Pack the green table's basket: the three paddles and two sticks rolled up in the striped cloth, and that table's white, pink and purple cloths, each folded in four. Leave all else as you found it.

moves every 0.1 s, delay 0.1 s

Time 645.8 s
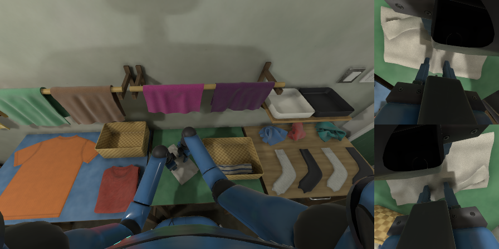C552 R492709346484598488438500578036e534644280 L477709334516598513562500421036e446653250 E497552

R500503500499500500493 L500503500500500500494
hold
R501502499
R501502499500500500500
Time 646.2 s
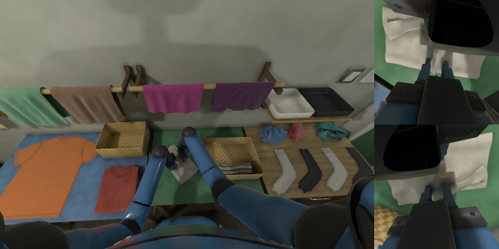C552 R492709346484598487438500578029e534644281 L477709334516598513562500421030e446653250 E497552

R500503499500500500493 L501503499500500500492
hold
hold
hold
R501503499499500500493 L500504500499500500493
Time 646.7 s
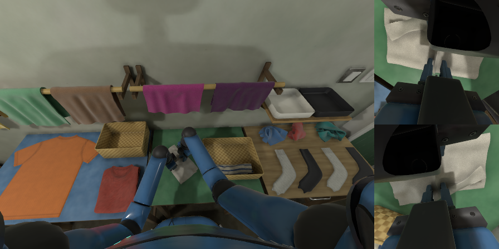C552 R492709345484598488438500578023e534644280 L478709334516598513562500421022e446653249 E497552

hold
L500503499
hold
R501503499500500500493 L500503500500500500494
